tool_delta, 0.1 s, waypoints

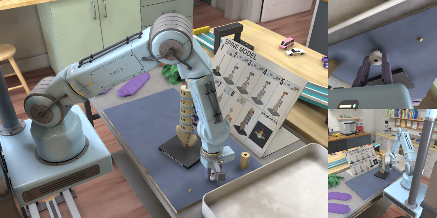R 134 833 797, 0 100 0, -92 0 -40, 27. Base. Camera 871, -1 58 82, 100 2 0

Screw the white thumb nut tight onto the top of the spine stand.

R498501457500500500473 B500500500
